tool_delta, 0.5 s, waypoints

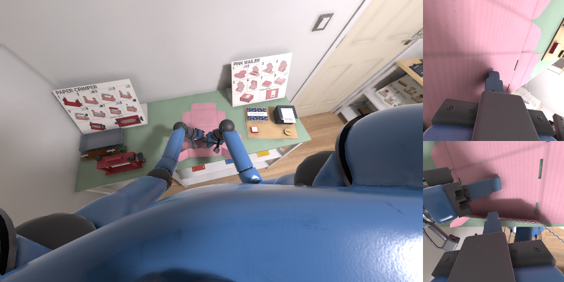R -18 793 353, -41 91 -2, 91 41 5, 0. L -32 852 411, 62 78 4, 78 -62 4, 0. Base. Camera 1668, 0 90 43, 100 0 0

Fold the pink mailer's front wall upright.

R490534432499503511540 L497514451502501495540 B500500500
